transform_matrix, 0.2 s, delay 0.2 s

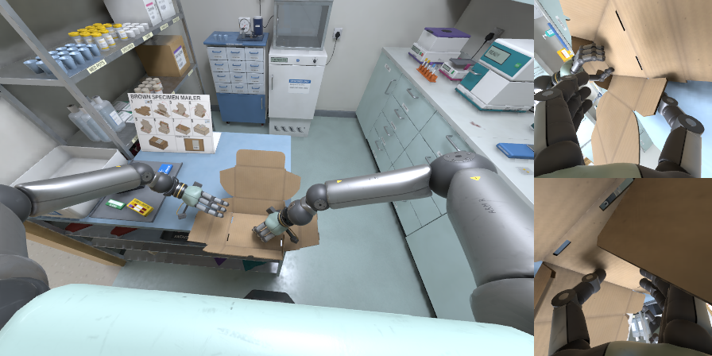R 416 39 866, 14 48 -87, -84 52 15, 50, tips 0 -35 145, 23 34 147, 0 33 147, -23 33 147. L 463 221 915, -9 -86 -50, 54 38 -75, 95, tips 0 57 145, 23 -55 147, 0 -55 147, -23 -55 147. Base. Head 5 52. Camera 129 7 1549, 62 5 -79, 8 -100 0
right matrix: -0.524 -0.840 0.141 0.416 -0.708 0.521 0.477 0.039 -0.474 0.150 -0.868 0.866; gripper: 0.050; thumb: 0.000 -0.035 0.145; index: 0.023 0.034 0.147; middle: 0.000 0.033 0.147; ring: -0.023 0.033 0.147
left matrix: -0.835 0.544 -0.085 0.463 0.335 0.379 -0.862 0.221 -0.437 -0.749 -0.499 0.915; gripper: 0.095; thumb: 0.000 0.057 0.145; index: 0.023 -0.055 0.147; middle: 0.000 -0.055 0.147; ring: -0.023 -0.055 0.147
base: 0.000 0.000 0.000
head: 0.081 0.902

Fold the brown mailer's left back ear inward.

right matrix: -0.538 -0.835 0.112 0.412 -0.708 0.520 0.478 0.037 -0.457 0.178 -0.871 0.855; gripper: 0.051; thumb: 0.000 -0.035 0.147; index: 0.023 0.031 0.147
left matrix: -0.873 0.484 -0.055 0.425 0.312 0.469 -0.826 0.195 -0.374 -0.739 -0.561 0.927; thumb: 0.000 0.056 0.145; index: 0.023 -0.056 0.147; middle: 0.000 -0.056 0.147; ring: -0.023 -0.056 0.147
head: 0.078 0.900
